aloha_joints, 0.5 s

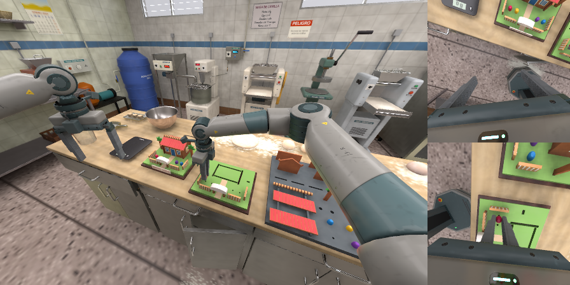R joints 96 15 -104 91 -84 78 12, 614 -7 68, -1 0 -100, 89 -45 0, 17. L joints 105 57 -88 102 -79 102 -133, 575 366 252, 0 0 -100, 0 -100 0, 128. Torso joints 750. Base. Camera 145 -5 592, 81 -7 -58, -9 -100 0
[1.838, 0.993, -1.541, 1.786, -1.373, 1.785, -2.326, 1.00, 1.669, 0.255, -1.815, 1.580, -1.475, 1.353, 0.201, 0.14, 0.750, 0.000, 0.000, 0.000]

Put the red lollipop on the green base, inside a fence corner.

[1.837, 0.994, -1.542, 1.785, -1.374, 1.785, -2.328, 1.00, 1.655, 0.254, -1.820, 1.577, -1.489, 1.342, 0.202, 0.09, 0.751, 0.000, 0.000, 0.000]
